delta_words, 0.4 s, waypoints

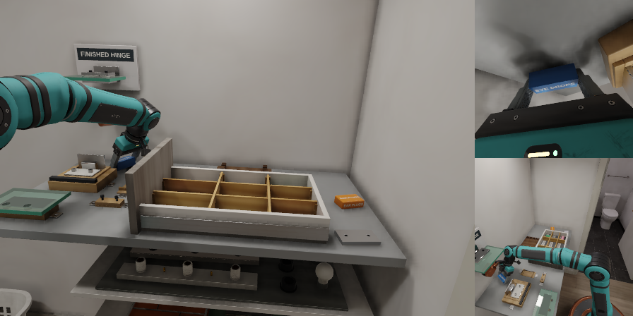R -400 377 1022, -47 84 27, -50 0 -86, 79. Base. Camera 398, 1 32 95, 100 -3 0

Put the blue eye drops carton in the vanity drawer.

R right 113 up 109 near 35 cw 1 close 1 B500500500
